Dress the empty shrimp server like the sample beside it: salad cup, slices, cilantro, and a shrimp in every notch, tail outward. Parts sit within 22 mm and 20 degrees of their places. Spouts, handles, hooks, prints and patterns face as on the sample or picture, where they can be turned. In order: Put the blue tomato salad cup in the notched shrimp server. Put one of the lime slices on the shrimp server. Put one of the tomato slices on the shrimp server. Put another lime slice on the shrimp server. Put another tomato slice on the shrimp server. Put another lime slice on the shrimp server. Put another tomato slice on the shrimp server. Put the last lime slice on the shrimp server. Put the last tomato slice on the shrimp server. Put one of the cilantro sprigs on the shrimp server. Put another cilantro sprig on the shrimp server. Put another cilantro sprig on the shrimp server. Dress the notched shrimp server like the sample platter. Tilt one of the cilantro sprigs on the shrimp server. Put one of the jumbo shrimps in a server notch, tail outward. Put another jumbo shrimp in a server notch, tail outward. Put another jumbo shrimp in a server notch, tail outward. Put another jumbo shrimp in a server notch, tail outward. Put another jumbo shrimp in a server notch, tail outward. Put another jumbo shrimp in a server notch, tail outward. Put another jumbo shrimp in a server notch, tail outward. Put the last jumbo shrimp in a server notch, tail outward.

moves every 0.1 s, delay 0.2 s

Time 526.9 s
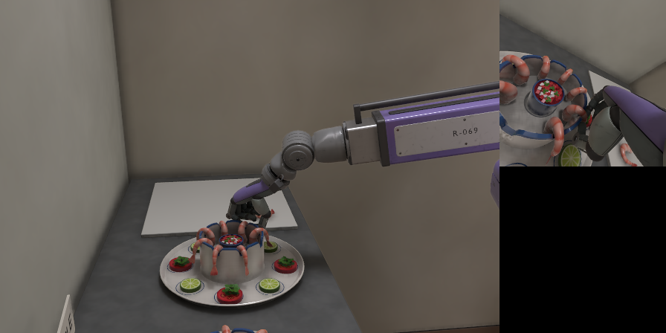C518 R496619493499600500408499539000t517536605i520556604m506537586r491532578l481532570e549564482

R501501503501495502500m500498497r500499496
R501501503501495503500t500502499i500498499m500498496l501500497
R501500502501496502500i500498500r500499496
R501499500
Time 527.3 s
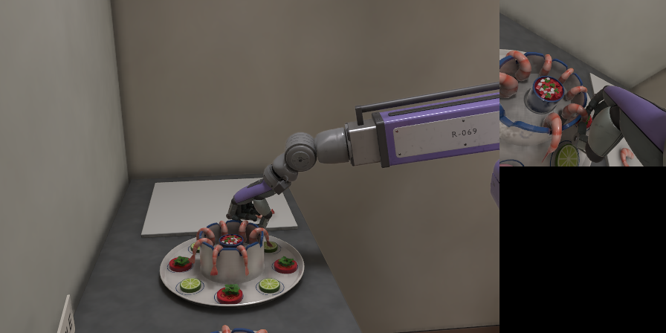C518 R496619494496600502406496533000t518535603i519556603m507535584r491531576l482532568e550565484

R500498500m500500499l501500499
Rm500500499
hold
R501499500
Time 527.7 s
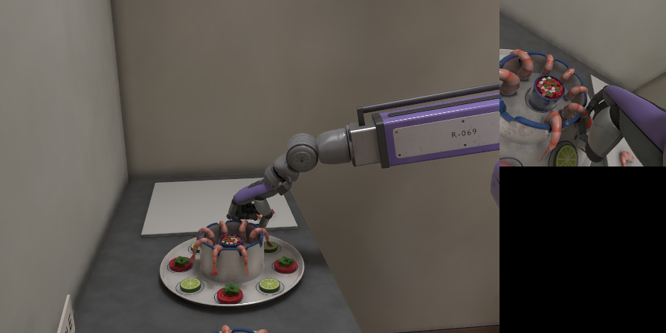C518 R496619494496600502405495532000t518536604i519556604m507535582r491530574l482532566e550565484

hold
hold
hold
Ri500499500
